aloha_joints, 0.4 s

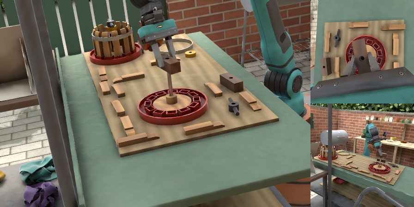R joints -48 14 79 25 80 104, 510 638 175, -23 38 -90, 86 51 0, 34. Base. Camera 388 2087 711, 11 -90 -42, -99 -6 -12
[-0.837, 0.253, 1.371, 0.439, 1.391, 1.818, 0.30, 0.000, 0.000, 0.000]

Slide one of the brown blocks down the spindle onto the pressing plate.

[-0.836, 0.257, 1.502, 0.454, 1.268, 1.758, 0.00, 0.000, 0.000, 0.000]
